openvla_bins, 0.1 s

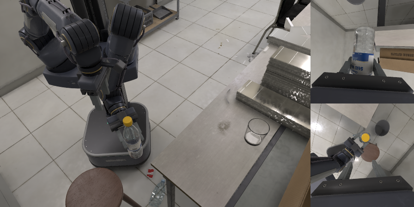R -168 -15 704, 6 66 75, -17 75 -64, 60. L -81 142 826, 47 84 -28, 88 -40 27, 56. Camera 824, -6 -66 -75

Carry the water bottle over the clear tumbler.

132 134 129 129 139 140 139 117 128 130 128 128 128 120
